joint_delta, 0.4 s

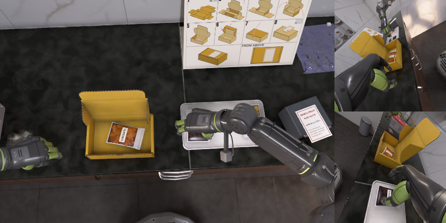R joints 73 50 -76 100 95 -58 -26, 483 -142 933, 0 1 -100, 35 94 1, 71, tips 15 5 124, 23 91 125, 7 92 125, -10 40 66, -21 39 60. L joints 97 76 -106 97 137 -56 -73, 439 300 968, 7 -20 -98, -26 94 -21, 18, tips 15 -24 124, 15 -69 125, 7 -44 74, -10 -40 67, -22 -39 59. Torso joints 420. Base. Camera 253 -22 1842, 33 -4 -94, -11 -99 1

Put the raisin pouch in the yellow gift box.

R481450528334616406207501t500498500i500500500m500499500r500500500l500501500 L500501500501500500500501t500500500i500500500m500500500r500500500l500500500 B500500500
